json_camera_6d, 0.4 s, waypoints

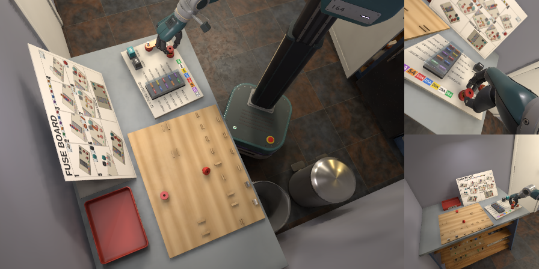R -118 -322 1129, -8 32 95, -87 44 -22, 20, tips 16 29 124, 24 64 125, 5 64 126, -10 42 56, -22 42 51. Base. Camera 1045, 8 -31 -95
{"arm": {"position": [-0.118, -0.322, 1.129], "rotation": [0.489, 0.839, -0.239, -0.868, 0.443, -0.222], "gripper": 0.020, "thumb": [0.016, 0.029, 0.124], "index": [0.024, 0.064, 0.125], "middle": [0.005, 0.064, 0.126], "ring": [-0.010, 0.042, 0.056], "little": [-0.022, 0.042, 0.051]}, "base": [0.000, 0.000, 0.000]}

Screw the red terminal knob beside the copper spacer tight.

{"arm": {"position": [-0.119, -0.322, 1.130], "rotation": [-0.327, 0.891, -0.316, -0.941, -0.338, 0.021], "gripper": 0.005, "thumb": [0.017, 0.041, 0.121], "index": [0.023, 0.057, 0.124], "middle": [0.006, 0.058, 0.123], "ring": [-0.010, 0.043, 0.055], "little": [-0.021, 0.041, 0.052]}, "base": [0.000, 0.000, 0.000]}
